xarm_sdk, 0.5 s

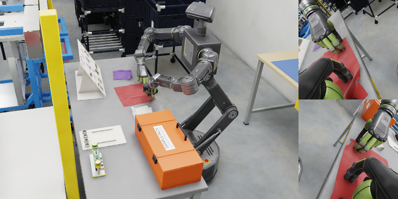R 383 -86 15, 0 0 -100, 6 100 0, 38, tips 15 20 124, 23 73 125, 6 74 125, -10 40 66, -21 39 59. L 379 88 17, 0 -1 -100, -14 99 -1, 39, tips 15 -20 124, 24 -74 125, 6 -74 125, -10 -41 65, -22 -39 59. Base. Camera 911 1927 1257, -23 -80 -55, -97 25 3
right.set_servo_cartesian([383.0, -86.4, 15.1, -180.0, -0.1, 176.4])
right.set_gripper_position(337)
right.move_thumb(14.7, 20.3, 124.0)
right.move_index(23.5, 73.4, 125.2)
right.move_middle(6.1, 73.5, 125.1)
right.move_ring(-10.2, 40.3, 65.9)
right.move_little(-21.1, 38.9, 59.3)
left.set_servo_cartesian([378.5, 88.4, 17.4, -179.6, -0.2, -171.7])
left.set_gripper_position(343)
left.move_thumb(14.6, -20.2, 124.0)
left.move_index(23.6, -73.9, 125.0)
left.move_middle(6.1, -74.0, 125.0)
left.move_ring(-9.8, -40.8, 65.4)
left.move_little(-21.7, -39.1, 59.1)
base.move(0.0, 0.0, 0.0)

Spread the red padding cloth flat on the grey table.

right.set_servo_cartesian([382.3, -90.5, 14.0, -179.9, -0.1, 176.4])
right.set_gripper_position(464)
right.move_thumb(15.1, 13.7, 124.5)
right.move_index(23.5, 78.8, 125.3)
right.move_middle(6.1, 81.2, 125.1)
right.move_ring(-10.2, 40.0, 65.9)
right.move_little(-20.7, 38.9, 59.3)
left.set_servo_cartesian([378.0, 91.8, 16.4, -179.6, -0.3, -171.7])
left.set_gripper_position(414)
left.move_thumb(14.5, -16.0, 124.1)
left.move_index(23.5, -78.0, 125.0)
left.move_middle(6.1, -77.9, 125.1)
left.move_ring(-9.8, -39.8, 66.4)
left.move_little(-21.5, -39.1, 59.2)
base.move(0.0, -0.1, 0.0)
